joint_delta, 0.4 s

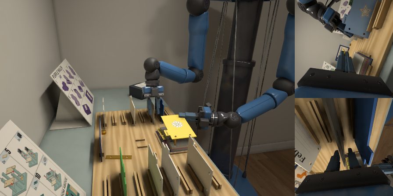R joints 26 -10 122 16 -105 -62, 380 -295 79, 21 19 -96, -66 75 0, 28. L joints -39 -10 83 123 -32 -29, 381 -157 89, 41 -91 4, -10 -8 -99, 2. Torso joints 707. Base. Camera 1171 103 489, -82 -45 -36, -49 87 1

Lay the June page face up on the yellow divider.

R521490496500509476500 L500500500501500500498 B500500500
